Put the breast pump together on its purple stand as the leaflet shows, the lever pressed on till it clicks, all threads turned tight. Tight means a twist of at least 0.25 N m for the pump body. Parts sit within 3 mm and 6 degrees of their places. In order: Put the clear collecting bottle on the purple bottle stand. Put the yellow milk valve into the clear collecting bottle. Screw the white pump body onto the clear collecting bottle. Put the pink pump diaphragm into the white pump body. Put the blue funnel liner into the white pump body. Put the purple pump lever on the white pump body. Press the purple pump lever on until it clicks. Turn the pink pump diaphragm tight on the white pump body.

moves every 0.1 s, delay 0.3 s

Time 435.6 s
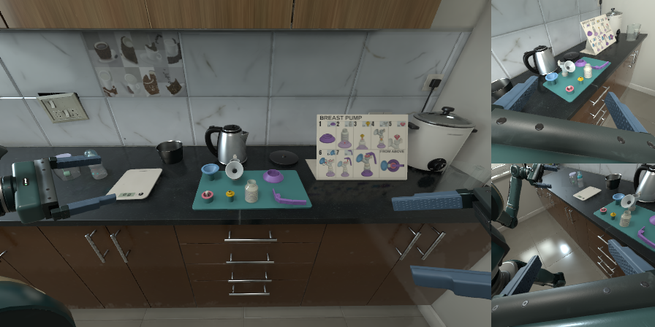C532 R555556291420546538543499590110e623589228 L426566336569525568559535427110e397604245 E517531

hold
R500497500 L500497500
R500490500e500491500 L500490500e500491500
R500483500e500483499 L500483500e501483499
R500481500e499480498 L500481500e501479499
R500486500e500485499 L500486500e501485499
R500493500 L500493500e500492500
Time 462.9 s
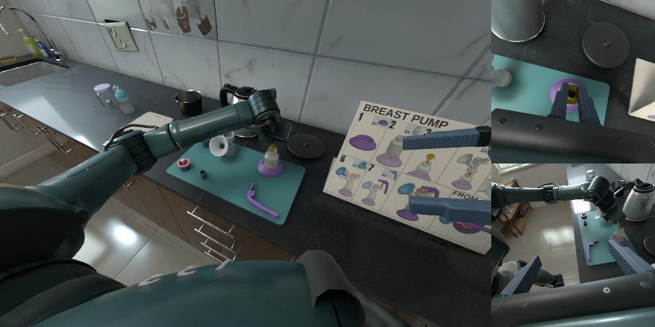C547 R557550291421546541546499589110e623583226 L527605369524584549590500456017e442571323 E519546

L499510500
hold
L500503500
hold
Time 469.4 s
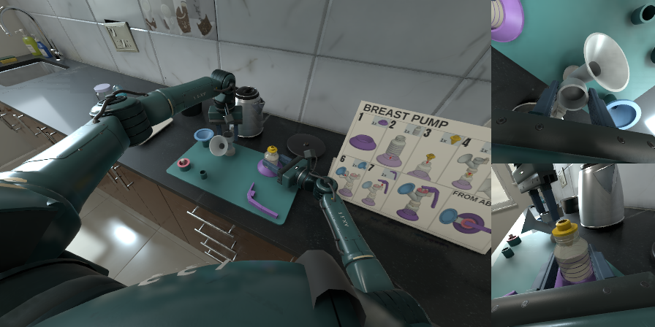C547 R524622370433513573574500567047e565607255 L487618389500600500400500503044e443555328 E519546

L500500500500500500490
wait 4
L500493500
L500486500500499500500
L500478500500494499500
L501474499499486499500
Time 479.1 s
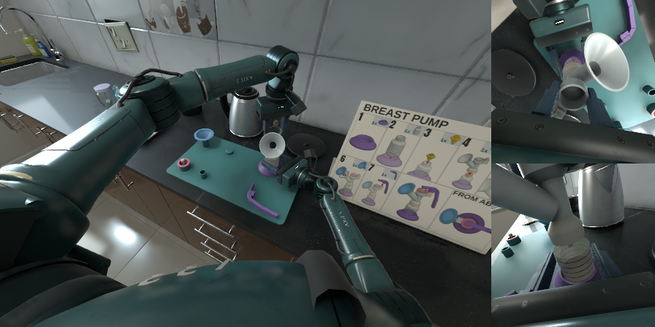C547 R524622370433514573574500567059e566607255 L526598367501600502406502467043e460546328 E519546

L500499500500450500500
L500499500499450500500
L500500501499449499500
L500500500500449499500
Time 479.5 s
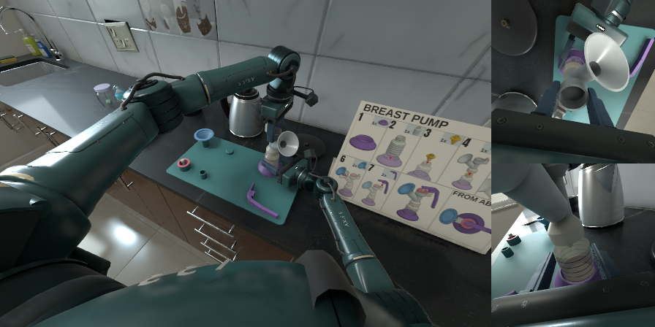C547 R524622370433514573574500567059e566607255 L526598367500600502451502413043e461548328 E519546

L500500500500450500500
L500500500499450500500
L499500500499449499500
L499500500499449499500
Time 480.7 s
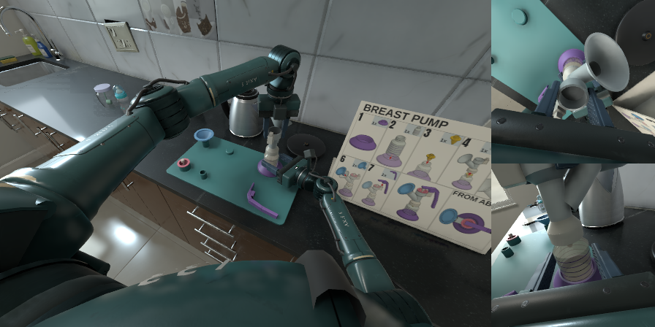C547 R524622370433514573574500567059e566607255 L526598367499600498599502510043e464550328 E519546

L500500500500450500500
L499500500500450499500
L499500500500454499500
L500501500499465499500
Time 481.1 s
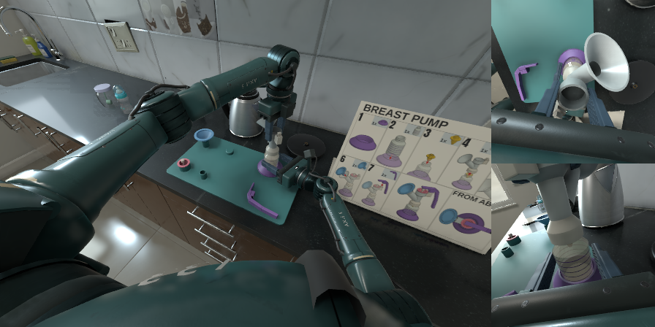C547 R524623370433514573574500567059e566607255 L526598367500600498568502573043e464553327 E519546

L500501499499478500500
L500500499500489500500
L500500500
hold
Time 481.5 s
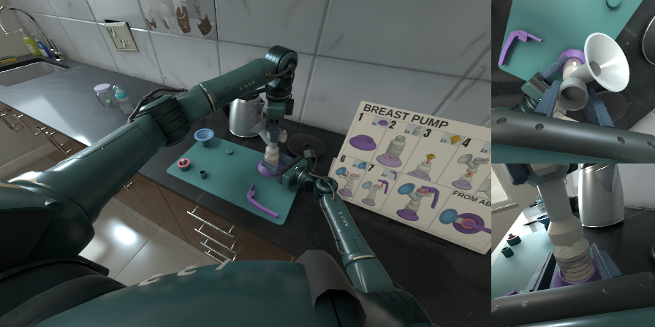C547 R524623370433514573574500567059e565607255 L526598367501600498514502599043e463555327 E519546

hold
R500500500500500500460
R500500500500500500460
R500500500500500500460
R500500500500500500460
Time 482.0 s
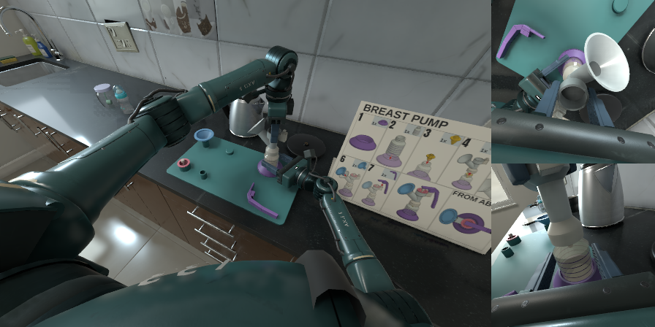C547 R524623370433514573574500567059e565607255 L526598367501600499511501599043e463555327 E519546

R500500500500500500490
R500500500500500500490
R500500500500500500490
R500500500500500500490
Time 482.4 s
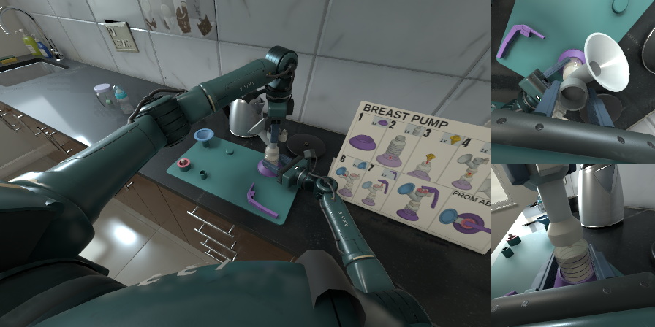C547 R524623370433514573574500567048e565607255 L526598367501600499511501599043e463555327 E519546

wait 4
L500500500500512500500
L500500500500525500500
L500500500501538500500
L500500500501546500500
L500500500501550501500
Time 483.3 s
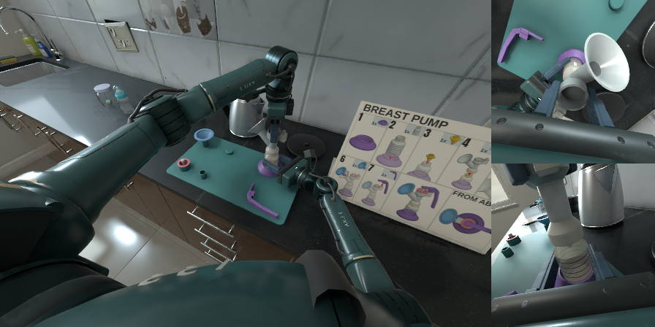C547 R524623370434514573574500567047e565607255 L526598367501600498522501598043e463555327 E519546

L500500500501550501500
L500500500501550501500
L500500500501551501500
L500500500501551501500
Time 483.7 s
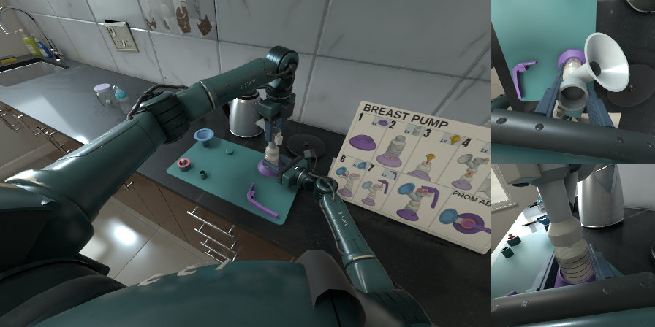C547 R524622370434514573574500567047e565607255 L526598367500600498577501564043e463553327 E519546

L500500500501551501500
L500500500501551501500
L500500500501551501500
L500500500502551501500
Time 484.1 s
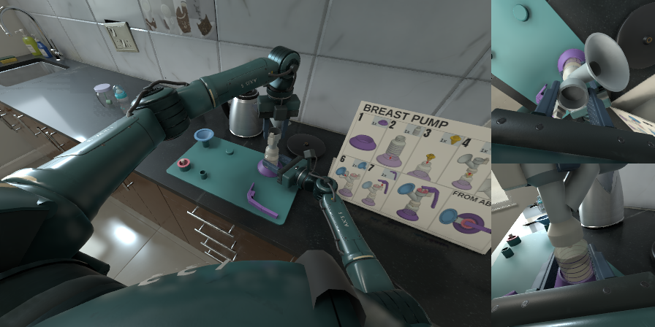C547 R524622370433513573574500567047e565607255 L526598367499600498600501497043e464551327 E519546

L500500500502551501500
L500500501501551501500
L500500501501551501500
L500500501501551500500
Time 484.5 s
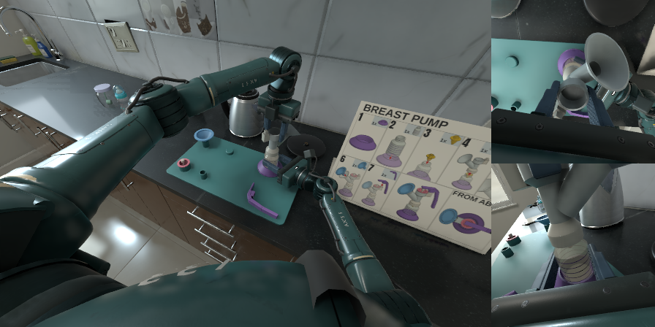C547 R524622370434514573574499567047e565607255 L526599367498600500572502431043e463550328 E519546

L500500500501551500500
L500500500502551500500
L500500500502550500500
L500500501501545500500
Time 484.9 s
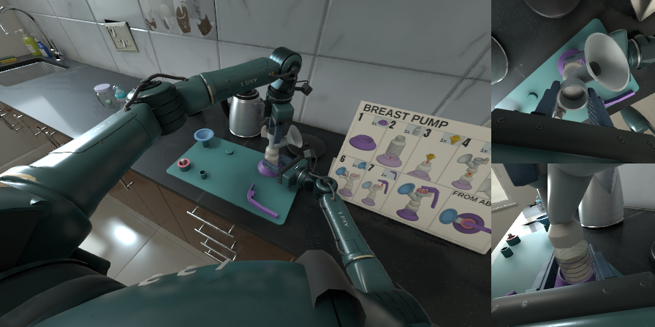C547 R524622370434514574574499567047e566607255 L526599367498600501499501400043e462548328 E519546

L500500501501540500500
L500500500501534500500
L500500500501528500500
L500500500501523500500
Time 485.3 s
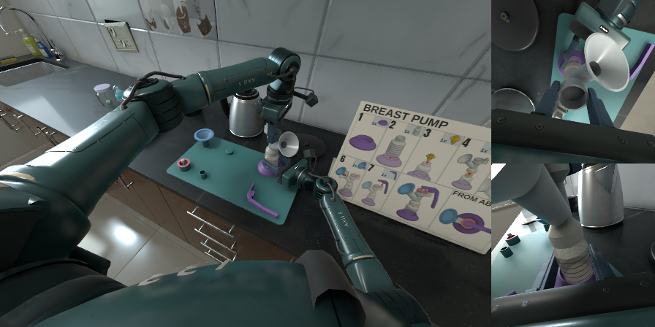C547 R524623370434514574574499567047e565607255 L526599367499600502444501417043e461548328 E519546

L500500501501521499500
L500500501501520499500
L500499501501519499500
L501499500501517500500
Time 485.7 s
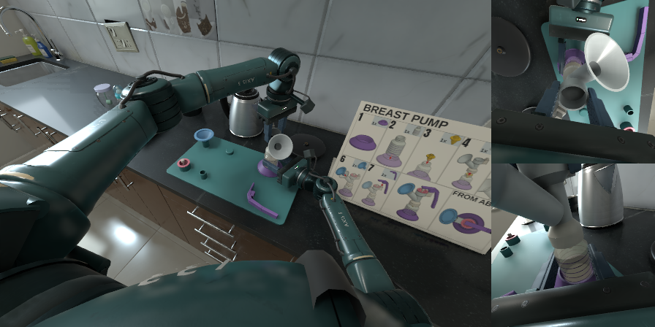C547 R524623370434514574574499567047e565607255 L526599367500600502417501445043e461547328 E519546

L501499500501515500500
L500500500500509499500
hold
hold
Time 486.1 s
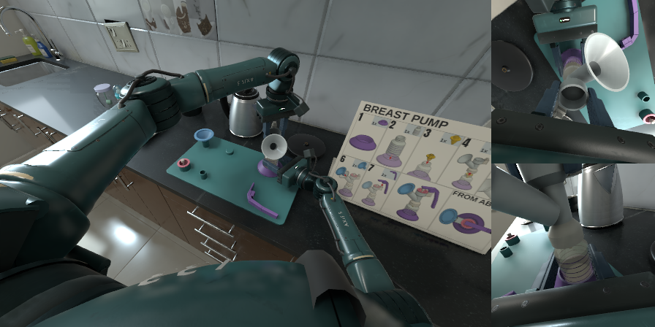C547 R524622370434514574575499566048e566607255 L526599367500600502406501467043e460547328 E519546

hold
L501499500500502499519
hold
L500499500
hold
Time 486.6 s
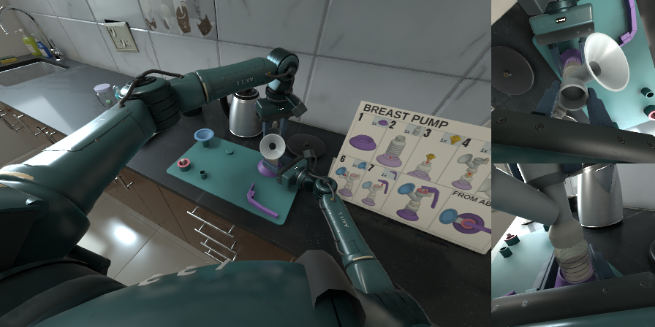C547 R524623370434514574575499566047e565607255 L525599367500600502404501472043e460547328 E519546

hold
hold
L500494500
L500486499
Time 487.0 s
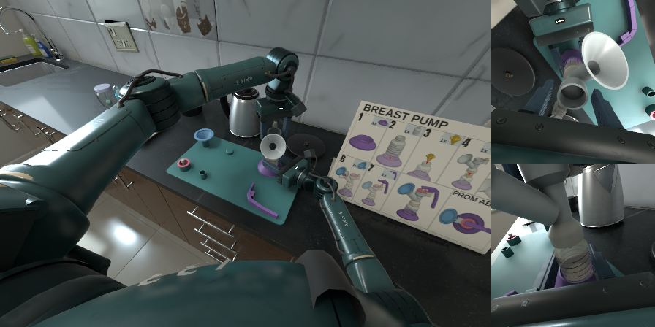C547 R524623370433514573574500567047e566607255 L526599367501600502404502473062e460547328 E519546

L500474499e500491500
L496466499501497500497
L484470498502488499500
L470480497504477498500
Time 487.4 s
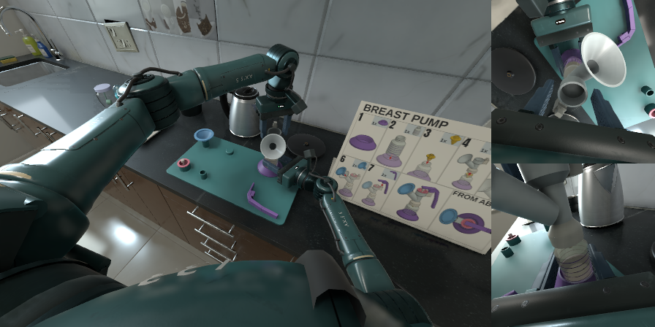C547 R524623370433514573574500567047e566607255 L526596367501600502404502473062e460545328 E519546

R499500500 L458492496504468496497
L453497495505464494494
L451500495505462494500
L451500495505462493497
